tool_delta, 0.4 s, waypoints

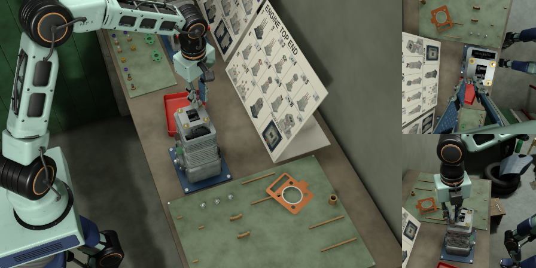R -86 1212 1027, 0 100 0, -74 0 -68, 21. Base. Camera 1469, -5 80 60, 100 7 0

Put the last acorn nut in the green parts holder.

R500500501500500590479
